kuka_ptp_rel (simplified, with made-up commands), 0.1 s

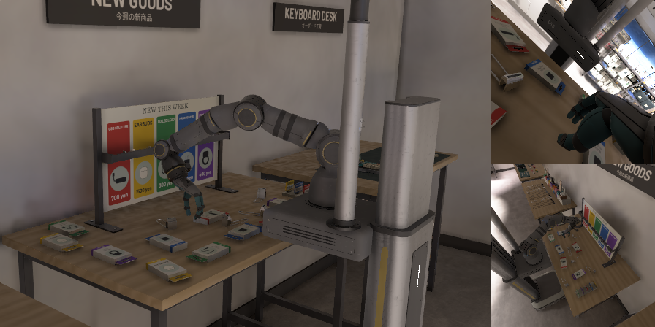R joints -27 62 -14 62 27 95 -163, 438 174 64, -5 -1 -100, -99 14 5, 29, tips 13 19 104, 18 60 105, 4 60 106. Torso joints 575. Base. Camera -681 1474 622, 57 -79 -22, -81 -59 3

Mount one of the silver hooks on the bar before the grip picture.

PTP_REL {A1 0.14, A2 0.70, A3 -0.47, A4 -2.58, A5 0.13, A6 -1.86, A7 2.46}
GRIP(29.5)
